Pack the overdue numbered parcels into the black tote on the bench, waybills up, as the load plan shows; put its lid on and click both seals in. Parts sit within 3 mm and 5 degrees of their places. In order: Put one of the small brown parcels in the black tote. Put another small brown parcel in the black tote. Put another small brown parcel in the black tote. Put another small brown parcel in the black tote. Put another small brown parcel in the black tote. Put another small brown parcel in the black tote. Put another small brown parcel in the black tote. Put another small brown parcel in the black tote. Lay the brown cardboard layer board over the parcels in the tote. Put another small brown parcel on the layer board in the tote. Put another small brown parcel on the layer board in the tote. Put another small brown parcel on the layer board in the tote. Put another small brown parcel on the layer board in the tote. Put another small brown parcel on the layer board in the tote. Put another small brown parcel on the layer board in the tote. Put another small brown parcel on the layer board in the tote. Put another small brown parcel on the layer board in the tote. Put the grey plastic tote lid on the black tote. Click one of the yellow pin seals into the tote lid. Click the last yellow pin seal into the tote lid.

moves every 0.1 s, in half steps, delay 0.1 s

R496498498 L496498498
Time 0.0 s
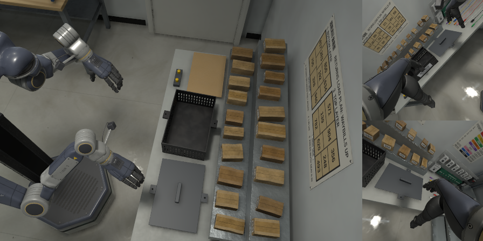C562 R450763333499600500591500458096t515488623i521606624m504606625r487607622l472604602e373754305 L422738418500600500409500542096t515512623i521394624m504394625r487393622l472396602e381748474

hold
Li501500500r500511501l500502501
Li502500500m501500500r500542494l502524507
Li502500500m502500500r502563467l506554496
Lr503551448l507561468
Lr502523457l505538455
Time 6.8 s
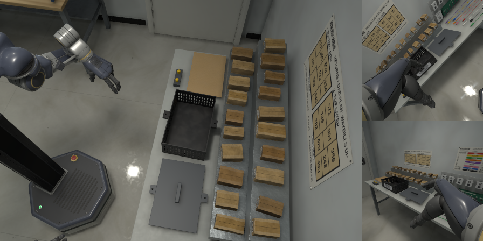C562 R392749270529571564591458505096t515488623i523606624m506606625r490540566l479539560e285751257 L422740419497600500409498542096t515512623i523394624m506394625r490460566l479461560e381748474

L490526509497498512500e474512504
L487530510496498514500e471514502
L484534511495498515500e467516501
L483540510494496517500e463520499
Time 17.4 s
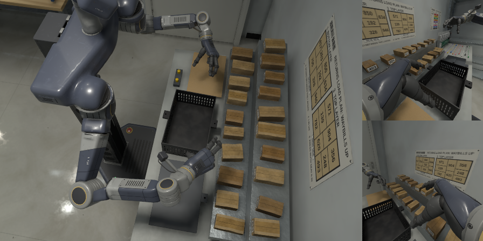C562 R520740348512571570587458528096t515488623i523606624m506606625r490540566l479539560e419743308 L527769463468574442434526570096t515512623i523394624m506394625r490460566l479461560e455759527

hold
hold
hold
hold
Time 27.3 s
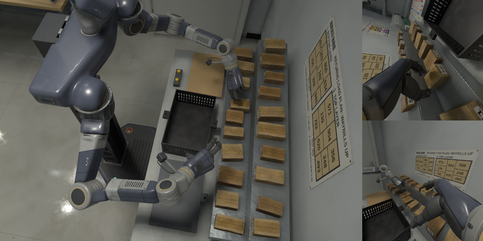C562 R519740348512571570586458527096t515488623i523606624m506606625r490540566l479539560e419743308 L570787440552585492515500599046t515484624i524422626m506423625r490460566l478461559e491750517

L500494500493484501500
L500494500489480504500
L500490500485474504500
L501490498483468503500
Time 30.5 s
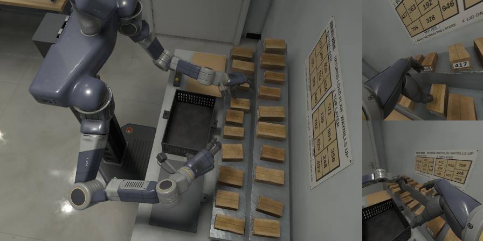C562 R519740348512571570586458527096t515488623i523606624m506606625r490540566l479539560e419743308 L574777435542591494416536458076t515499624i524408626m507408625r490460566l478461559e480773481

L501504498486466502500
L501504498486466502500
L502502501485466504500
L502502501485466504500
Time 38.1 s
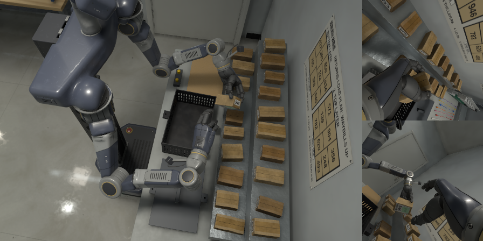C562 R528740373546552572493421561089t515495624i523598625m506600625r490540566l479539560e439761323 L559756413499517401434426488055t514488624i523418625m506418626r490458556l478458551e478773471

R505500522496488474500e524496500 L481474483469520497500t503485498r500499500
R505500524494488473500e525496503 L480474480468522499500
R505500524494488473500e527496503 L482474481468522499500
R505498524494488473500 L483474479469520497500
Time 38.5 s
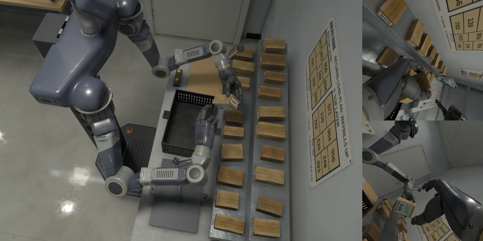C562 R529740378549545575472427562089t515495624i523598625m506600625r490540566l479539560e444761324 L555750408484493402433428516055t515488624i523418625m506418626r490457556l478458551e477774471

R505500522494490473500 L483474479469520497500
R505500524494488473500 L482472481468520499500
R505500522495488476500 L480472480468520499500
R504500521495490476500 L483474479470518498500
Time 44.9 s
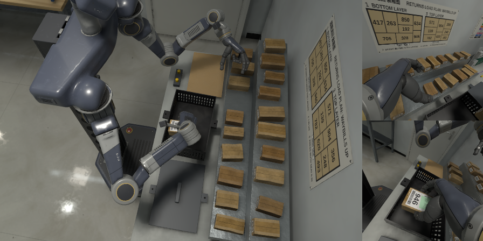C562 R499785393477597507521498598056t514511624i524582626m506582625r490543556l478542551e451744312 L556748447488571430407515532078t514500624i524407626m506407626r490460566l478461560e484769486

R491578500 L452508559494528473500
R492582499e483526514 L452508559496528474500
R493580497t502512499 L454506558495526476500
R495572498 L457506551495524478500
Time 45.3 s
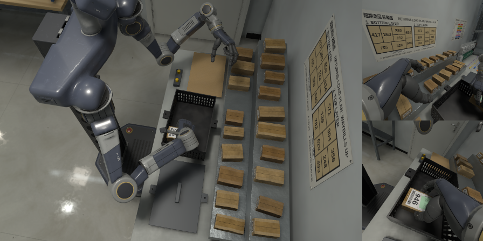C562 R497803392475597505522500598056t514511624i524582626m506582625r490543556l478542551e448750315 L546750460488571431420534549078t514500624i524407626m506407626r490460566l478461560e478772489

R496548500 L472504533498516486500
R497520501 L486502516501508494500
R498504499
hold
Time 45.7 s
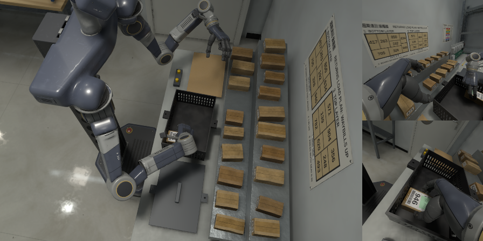C562 R497812392475597506522500598056t515511624i524582626m506582625r490543556l478542551e446754318 L541751467488571431428542556078t514500624i524407626m506407626r490460566l478461560e476773491

hold
hold
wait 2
L497498497
hold
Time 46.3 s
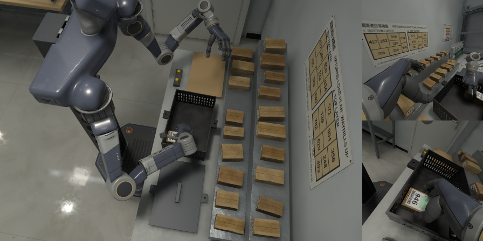C562 R496812392475597506522500598056t515511624i524582626m506582625r490543556l478542551e445754318 L541751467487571431428542556078t514500624i524407626m506407626r490460566l478461560e476773491

hold
hold
R495502498501502503500t501514498i499493499
R491506496502504505500t501515498i499492499
R491512496500502504500m499493499
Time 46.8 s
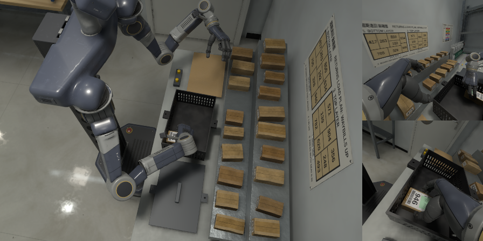C562 R496812392474596506523500597056t515511624i524582626m506582625r490543556l478542551e445754318 L541751466487571431428542556078t514500624i524407626m506407626r490460566l478461560e476773491

R495516498
R498516499t501515499
R498512499
hold
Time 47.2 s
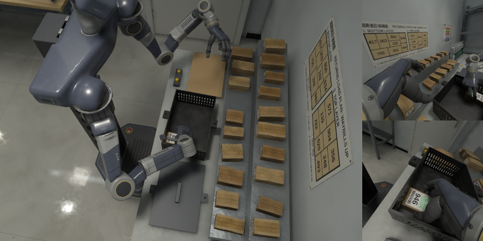C562 R495816392472596506523500597055t515511624i524582625m505582625r490543556l478542551e444755318 L541751466487571431428542556078t514500624i524407626m506407626r490460566l478461560e476773491

hold
Rt501512499i500494500m500495500
Rt500504500i500498500m500498500
Rt500499500i500501500m500501500
Rt500498500i500502500m500502500
Rt500497500i500503500m500503500
Rt500496500i500504500m500504500
Ri500504500m500504500r500498504l501498503
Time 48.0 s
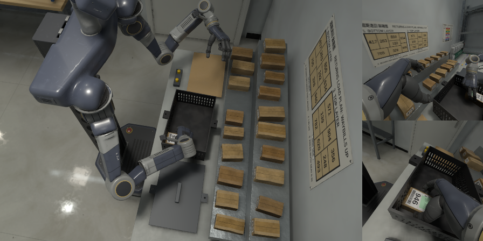C562 R495816391472596506523500597061t515509624i524584625m506584625r490543556l478542551e444756319 L541751466487571431428542556078t514500624i524407626m506407626r490460566l478461560e476773491

Rr500499503l500499503
Ri500501500m501501500r500498507l501498505
Rr500500504l500499503
R499498502r500500504
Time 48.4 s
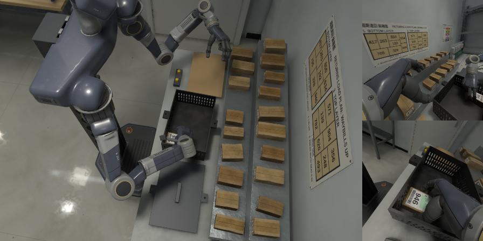C562 R495816391472596506523500597067t515506624i524588625m506588625r490541560l478540555e444756319 L541751466487571431428542556078t514500624i524407626m506407626r490460566l478461560e476773491

R500496504488496501500r500500502l500500502
R500492504476492505500r500500502
R501490507472490505500r500500502l501500502e568468500
R503490508472490505500
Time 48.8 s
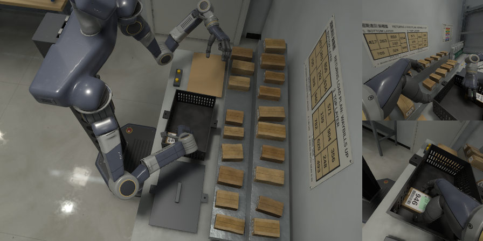C562 R495816392471596497520509597068t515505624i524588625m506588625r490541564l478539558e450753318 L541750466487571431428542556078t514500624i524407626m506407626r490460566l478461560e476773491

R501492507472490503500r500499501l501500501
R501492507475492502500
R500494504484496502500l500500501
R499498502493498501500
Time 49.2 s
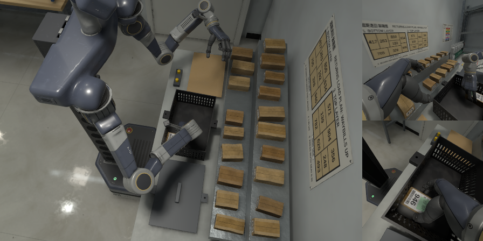C562 R496814392469592475513530595068t515505624i524588625m506588625r490540566l479539559e463748321 L541751466487571431428542556078t514500624i524407626m506407626r490460566l478461560e476773491

hold
hold
hold
hold
Rt500505500i500495500m500495500
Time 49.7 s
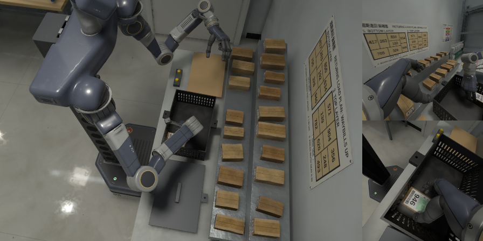C562 R496813393469591472512533594068t515505624i524588625m506588625r490540566l478539560e465747322 L541751466487571431428542556078t514500624i524407626m506407626r490460566l478461560e476773491

hold
Rt500505500i500495500m500495500
Rt500505500i500495500m500495500
hold
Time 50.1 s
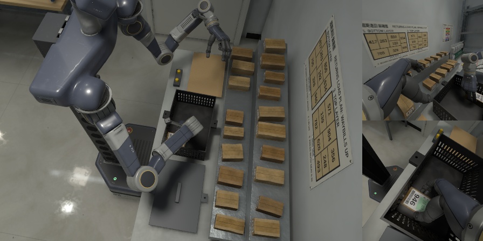C562 R496813393469591472512533594058t515510624i524583625m506583625r490540566l478539560e465747322 L541751466487571431428542556078t514500624i524407626m506407626r490460566l478461560e476773491

Rt500501500i500499500m500499500
Rt500505500i500499500m500499499r500500499l501500499
Rt500510499i499496500m500496499r500500497l501500497
Rt500515498i499492499m500492498
Rt500498500i500499500m500500501r500500501l500500501
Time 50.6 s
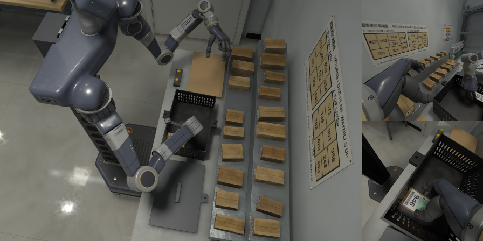C562 R496813393469591472512533594048t515517624i524580625m506579625r490540565l479539558e465747322 L541751466487571431428542556078t514500624i524407626m506407626r490460566l478461560e476773491

R495498496l500500502
R494498489
R492498483m500501500
R493498482
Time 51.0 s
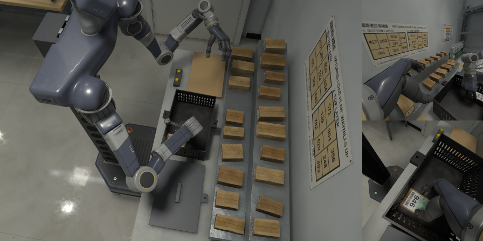C562 R496813392469591472512533594048t515516624i524579625m506579626r490540566l479539559e464747321 L541751466487571431428542556078t514500624i524407626m506407626r490460566l478461560e476773491

R494498484
R494498489
R495498491
hold
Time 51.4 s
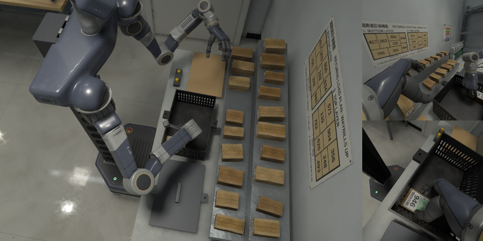C562 R495813388469591472512533594049t515515624i524579625m506580625r490540566l479539559e462746319 L541751466487571431428542556078t514500624i524407626m506407626r490460566l478461560e476773491

hold
hold
R499494506 Lt501506500i500493500m500493500
R501484512 L496500498
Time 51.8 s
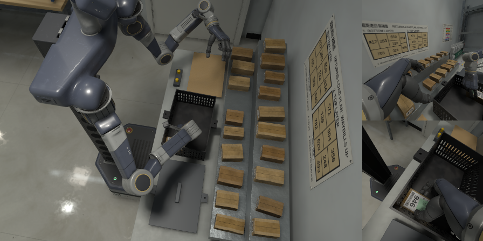C562 R495813388469591472512533594049t515515624i524579625m506579625r490540566l479539559e462746319 L541751466487571431428542556078t515500624i524407626m506407626r490460566l478461560e476773491

R503446512e521476496 L497502488502502496500
R504410511e526462490 L499504473503504493500t500501500
R506400505501502498500e519462487 L500508452508508486500
R508408497504506500500e508470486 L497514433513510482500
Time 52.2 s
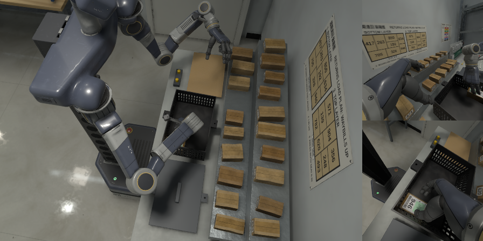C562 R496799390469591472512533594049t515515624i524579625m506579625r490540566l479539559e465742318 L541752462489573433431543558090t515506624i524400626m506400626r490460566l478461560e476773490

R510424483510512498500e486480478 L499518414514512478500
R512440473514518498500e466492474 L499520403516514474500
R516454463519524497500e447502472 L497520398519514473500
R517462457524526495500e436510476 L497520398519514471500
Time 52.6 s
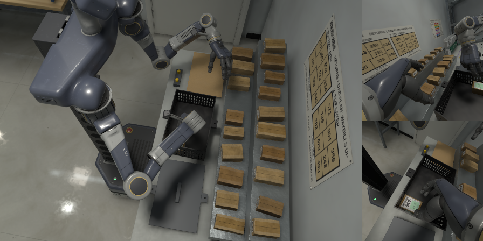C562 R499784387469593483523525594049t515515624i524579625m506579625r490540566l479539559e463737313 L542756444496582443445546570090t515506624i524400626m506400626r490460566l478461560e474775485

R518466455524528495500e433514479 L497522398518514471500
R518466455524528495500 L499524399517514472500
R520466456524526495500 L498522401517516472500
R520466456522528495500 L498522401517516472500
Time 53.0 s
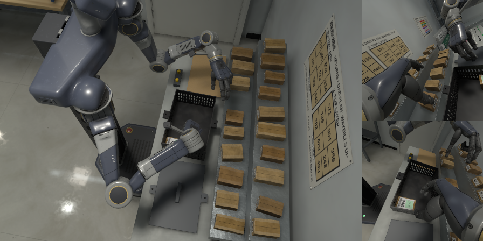C562 R503776378471595508543506590049t515515624i524579625m506579625r490540566l479539559e448740308 L543762421508589455464545582090t515506624i524400626m506400626r490460566l478461560e473775481

R517466457521528496500 L500522402519514473500
R516466459524526495500 L500524402519514471500
R517466457524526495500 L498524401518514471500
R517468457522528495500e463512505 L498524401517514472500
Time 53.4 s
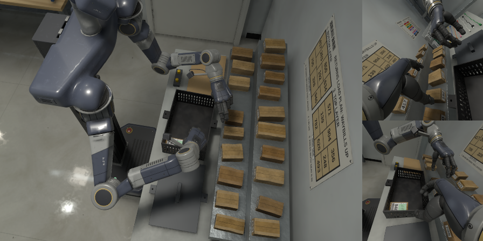C562 R508769369478593530560489579049t515515624i524579625m506579625r490540566l479539559e437744309 L544767400522592467483537591090t515506624i524400626m506400626r490460566l478461560e478774476

R516468459522528495500 L498522401517514472500
R516466459524528495500 L500524402517514472500
R516466459524528495500 L500524402517514472500
R516468459521526496500 L499524403517514472500
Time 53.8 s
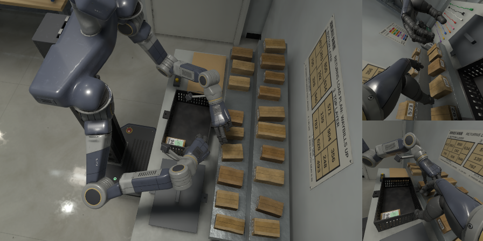C562 R513761360490586549575474561049t515515624i524579625m506579625r490540566l479539559e428748310 L545773377537590476500526597090t515506624i524400626m506400626r490460566l478461560e485770469

R515468461521526496500 L499524403517514472500
R515466461524528495500 L501526404517514472500
R515468461524528495500e481514513 L503528409516514474500
R514470464522526495500e484510511 L507532416515514476500
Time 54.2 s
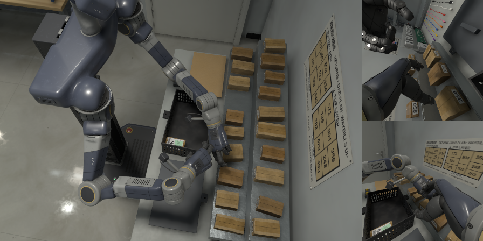C562 R517754351504576565584462538049t515515624i524579625m506579625r490540566l479539559e423752314 L545778356553583483515511598090t515506624i524400626m506400626r490460566l478461560e492763458

R509480480512516497500e492508507 L514540434511510481500
L519542454508506486500
L516530474503504493500
L509514491
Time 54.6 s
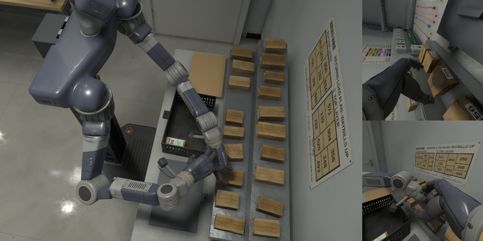C562 R520751347512571570587459527049t515515624i524579625m506579625r490540566l479539559e421754315 L549786342562577486523500597090t515506624i524400626m506400626r490460566l478461560e495755446

L504504502500500500500
hold
L498500504
hold
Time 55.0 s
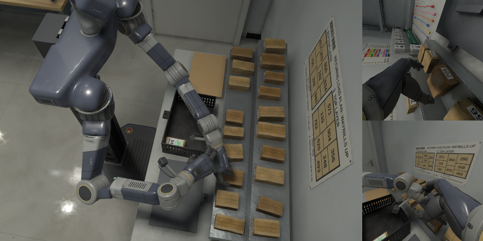C562 R519751347512571569587459527049t515515624i524579625m506579625r490540566l479539559e421754315 L550788341562577485523500597090t515506624i524400626m506400626r490460566l478461560e495754444

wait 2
R498498504
R499498506 L499498506
hold
L498498504
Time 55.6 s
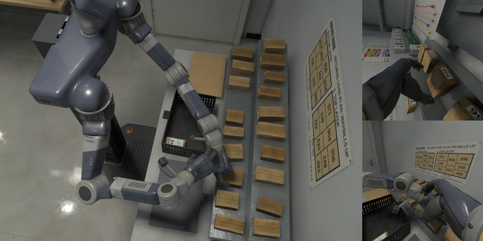C562 R520751348512571569587459527049t515515624i524579625m506579625r490540566l479539559e421754315 L550788341562577485523500597090t515506624i524400626m506400626r490460566l478461560e495754444

hold
hold
L506522501499498497500
L514544502
L515550500
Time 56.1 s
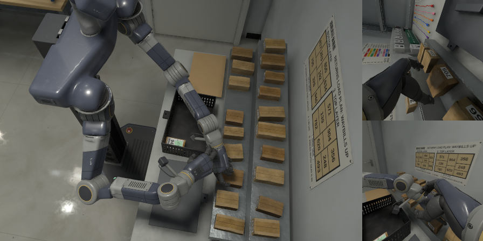C562 R520751348512571569587459527049t515515624i524579625m506579625r490540566l479539559e421754315 L551790341563577486522500597090t515506624i524400626m506400626r490460566l478461560e495754444

L513540499
L508528501
L504514502
L499506502
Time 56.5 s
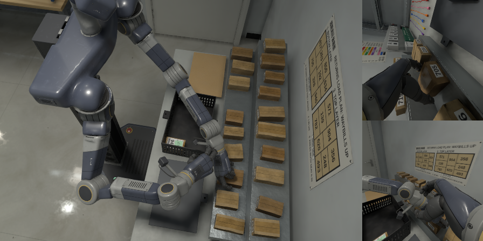C562 R520751348512571569587459527049t515515624i524579625m506579625r490540566l479539559e421754315 L554799341563576486522500598090t515506624i524400626m506400626r490460566l478461560e494753442

L499502502
hold
hold
hold
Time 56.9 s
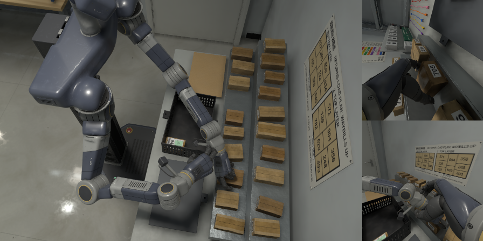C562 R520751348512571569587459527049t515515624i524579625m506579625r490540566l479539559e421754315 L554800341563576486522500598090t515506624i524400626m506400626r490460566l478461560e494753442

hold
hold
hold
L497498503
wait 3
Lt500491500i500508500m500508500
Lt500488500i500511500m500511500
Lt500489500i500510500m500511500
